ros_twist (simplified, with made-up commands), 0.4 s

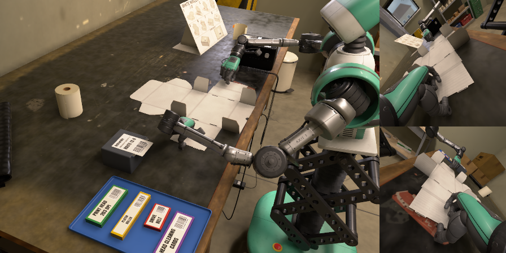R 508 -242 2, 2 21 -98, 9 97 21, 25, tips 16 19 107, 17 74 107, 6 44 74, -10 40 66, -21 39 59. L 527 268 2, 0 -20 -98, 1 98 -20, 25, tips 16 -18 107, 16 -74 107, 6 -44 74, -10 -40 66, -22 -39 60. Base. Camera 205 1149 748, 27 -76 -59, -93 -37 5

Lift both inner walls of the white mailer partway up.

right_twist: {linear: {x: 0.000, y: 0.007, z: 0.001}, angular: {x: 0.00, y: 0.00, z: 0.00}}
right_gripper: {position: 0.024}
right_thumb: {thumb_x: 0.003, thumb_y: 0.002, thumb_z: 0.000}
right_index: {index_x: 0.000, index_y: 0.000, index_z: 0.000}
right_middle: {middle_x: 0.000, middle_y: 0.000, middle_z: 0.000}
right_ring: {ring_x: 0.000, ring_y: 0.000, ring_z: 0.000}
right_little: {little_x: 0.000, little_y: 0.000, little_z: 0.000}
left_twist: {linear: {x: 0.000, y: -0.007, z: 0.000}, angular: {x: 0.00, y: 0.00, z: 0.00}}
left_gripper: {position: 0.023}
left_thumb: {thumb_x: 0.003, thumb_y: -0.004, thumb_z: -0.002}
left_index: {index_x: 0.000, index_y: 0.000, index_z: 0.000}
left_middle: {middle_x: 0.000, middle_y: 0.000, middle_z: 0.000}
left_ring: {ring_x: 0.000, ring_y: 0.000, ring_z: 0.000}
left_little: {little_x: 0.000, little_y: 0.000, little_z: 0.000}
cmd_vel: {linear: {x: 0.000, y: 0.000}, angular: {z: 0.000}}
